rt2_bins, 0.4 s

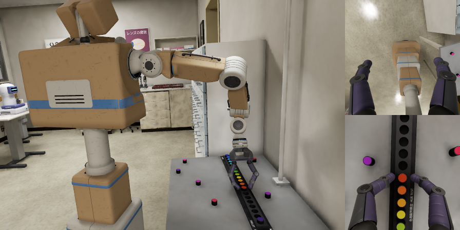R 52 -610 32, -38 -10 -92, -26 97 0, 32, tips 0 -24 146, 0 24 146. L 407 48 330, 0 0 -100, 0 -100 0, 126, tips 0 75 146, 0 -74 147. Base. Camera -816 -608 523, 93 29 -22, 29 -96 -6

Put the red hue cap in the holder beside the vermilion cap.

0 173 121 148 137 96 116 190 128 128 128 128 128 128 128 128 128 128 128 128 0 128 128 128 128 128 128 128 128 128
